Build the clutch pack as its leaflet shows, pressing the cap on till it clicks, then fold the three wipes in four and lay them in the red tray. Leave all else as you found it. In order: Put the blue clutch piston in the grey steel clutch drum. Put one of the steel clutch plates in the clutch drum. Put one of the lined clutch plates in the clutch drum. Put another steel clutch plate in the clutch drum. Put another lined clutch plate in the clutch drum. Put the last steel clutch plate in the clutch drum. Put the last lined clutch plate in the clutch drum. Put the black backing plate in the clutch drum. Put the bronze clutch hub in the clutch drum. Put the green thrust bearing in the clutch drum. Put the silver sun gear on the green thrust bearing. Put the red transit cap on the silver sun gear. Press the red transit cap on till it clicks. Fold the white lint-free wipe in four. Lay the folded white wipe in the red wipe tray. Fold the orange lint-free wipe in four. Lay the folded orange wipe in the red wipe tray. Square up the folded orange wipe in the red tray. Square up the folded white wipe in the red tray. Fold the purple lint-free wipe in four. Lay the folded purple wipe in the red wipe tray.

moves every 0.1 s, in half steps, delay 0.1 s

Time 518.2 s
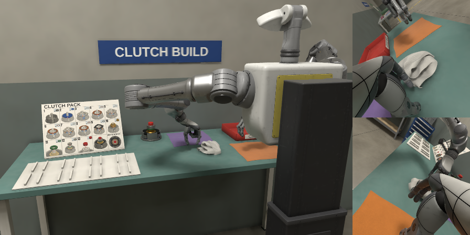C514 R598614600500600500401500487069t512508634i526594635m507593636r489544571e690507609 L522631610501600500403501476018t515473634i517424635m507453580r489457571e457552534

L516504493t500495499i500505499m500500499r500499499
L520504492501502499500t500501500i499502500m500500501r500499500
L523506492502502496500t500497500i500502500m500499500
L524508491502500496500t500502501i500498501m500500501r500500501
L523508489502500496500t500501500i500500501
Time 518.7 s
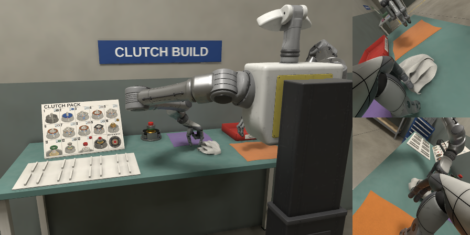C514 R598614600500600500401500487069t512508634i526594635m507593636r489544571e690507609 L527633609503600500403503477016t515471634i517426635m507453580r489456571e458555534

L521510491
L514514495i500501500
L510518496
L504516499
L501512499
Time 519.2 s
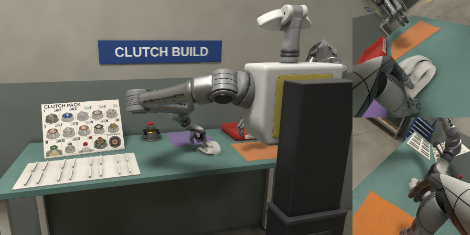C514 R598614600500600500401500487069t512508634i526594635m507593636r489544571e690507609 L530637608504600501403505477017t515473634i517426636m507453580r489456572e459558535

L500508497
L502504496
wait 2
Li499500499
Lt500499500i499503499
L504500499t501496500i500505500
Li500504500
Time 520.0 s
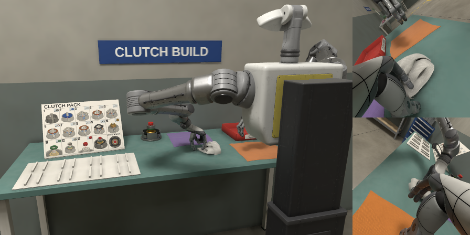C514 R598614600500600500401500487069t512508634i526594635m507593636r489544571e690507609 L530638608505600501403505477016t515472634i516427635m507453580r489456572e459559534

L506498500t501496500i500504500
L506500500t500496500i500505500
L506500500t500496500e504498510
L504498499t501496500i501505500
L504500499t501495500i501506500
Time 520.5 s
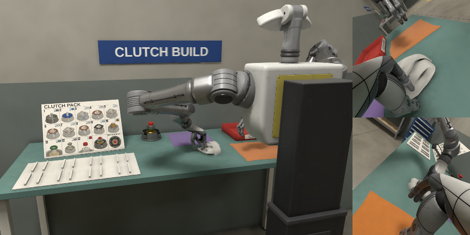C514 R598614600500600500401500487069t512508634i526594635m507593636r489544571e690507609 L531638608504600501403504477009t515468634i516433636m507453580r489456572e459558535

L504500499t501496500i501506500
L506500497t501496500i501506500
L504500499t501496500i501507499
Lt501496500i501507499
Lt501496500i501507499
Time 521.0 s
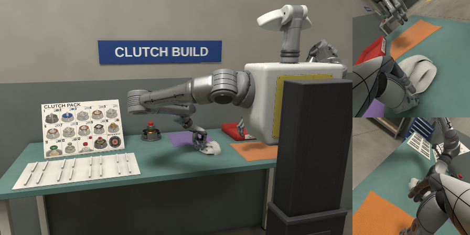C514 R598614600500600500401500487069t512508634i526594635m507593636r489544571e690507608 L533638608505600501403505477000t517461634i518439636m507453580r489456572e460558536

L500500497t501496500
Lt501496500i501506498
Lt501495500i501506498
Lt501494500i500502500
Lt501493500i500501500
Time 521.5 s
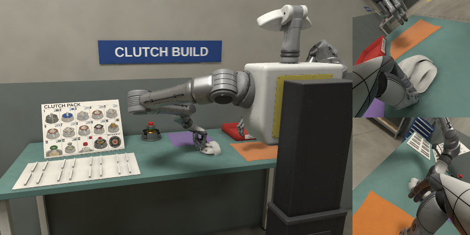C514 R598614600500600500401500487069t512508634i526594635m507593636r489544571e690507608 L533638608505600501403505477000t517458635i518443636m507453580r489456572e460558536

Lt501494498i501506498r500500499
Lt502489496i502512496m500500497r500500497
Lt502485494i503516494
Lt502485495m500500496r500500497
Lt502486495m500500497r500500497
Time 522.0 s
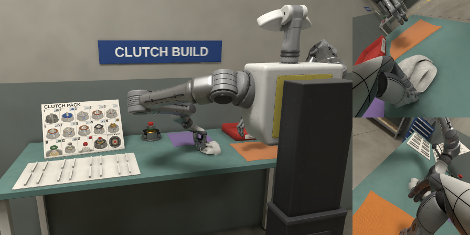C514 R598614600500600500401500487069t512508634i526594635m507593636r489544571e690507608 L532638608504600501403505477000t517455635i519443636m507453578r489456569e460558536

Lt501486496m500500497r500500497
Lt502486496m500500497r500500497
Lt502486496m500500497r500499497
L501498499t502487495m500500497r500499497
L501492499t502487495m500500497r500499497
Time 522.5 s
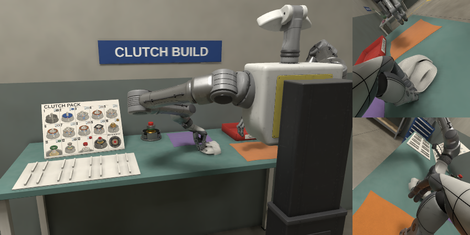C514 R598614600500600500401500487069t512508634i526594635m507593636r489544571e690507608 L532638608505600501403505477000t518455635i520443636m507453573r489455564e460558536

L501486499t502487495m500500497r500499497
L500478500t502487496m500499497
L497472500500500503500t502486496r500499498
L496468498t502486496
L493466498498500504500t502487495m500499499
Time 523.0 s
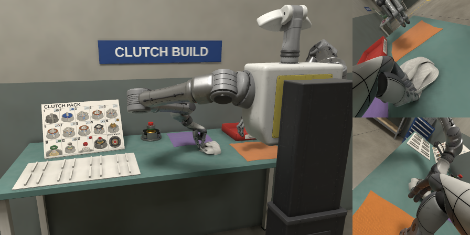C514 R598614600500600500401500487069t512508634i526594635m507593636r489544571e690507608 L532633608503600501403503477000t518455635i520443636m507452568r489454560e459555536

L486466500t501487495
L482466501t501487495
L480468500t501487496
L479470498t501487496
L477470499499500501500t501487496
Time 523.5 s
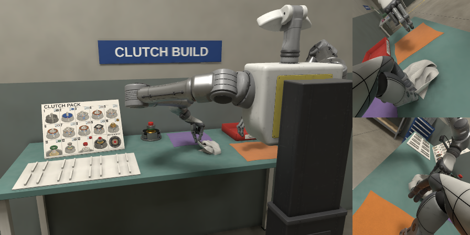C514 R598614600500600500401500487069t512508634i526594635m507593636r489544571e690507608 L528625609502600500403502477000t518455635i520443636m507451568r489454560e457551534

L477470499t501487495
L477470499t501487495
L477470499t501487495
L479470498t501487496e496480496
L479472498500500503500t501487496e496480496
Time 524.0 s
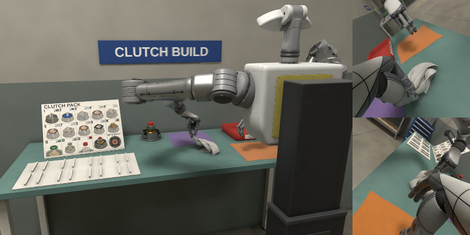C514 R598614600500600500401500487069t512508634i526594635m507593636r489544571e690507608 L521617609501600500403501477000t518455635i520443636m507451568r489454560e455544531

L483476500t501486496e497486497
L486478500t501487495e499492499
L490482498t501487495e499492499
L494490497t501487495
L499494499t501487496
